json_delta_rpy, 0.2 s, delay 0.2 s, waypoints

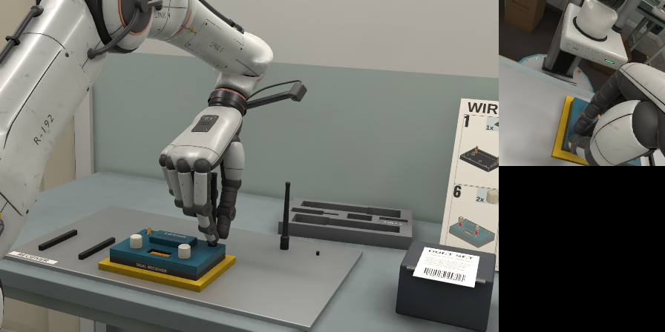R 576 -93 68, -4 -12 -99, -95 33 -1, 0, tips 22 55 176, 23 81 177, 9 65 89, -15 61 79, -31 60 72. Base. Camera -298 -369 396, 94 25 -24, 26 -96 4

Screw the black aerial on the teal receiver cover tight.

{"arm": {"position": {"x": 0.7, "y": 1.3, "z": 1.0}, "rotation": {"roll": 0.4, "pitch": 0.0, "yaw": -0.1}, "thumb": {"thumb_x": 2.0, "thumb_y": 12.0, "thumb_z": -4.0}, "index": {"index_x": 2.0, "index_y": -10.0, "index_z": -4.0}, "middle": {"middle_x": 0.0, "middle_y": -0.2, "middle_z": 0.0}, "ring": {"ring_x": -0.3, "ring_y": 0.4, "ring_z": -0.3}, "little": {"little_x": 0.9, "little_y": -0.7, "little_z": 0.1}}, "base": {"forward": -0.2, "left": -0.4, "turn_left": 0.0}}
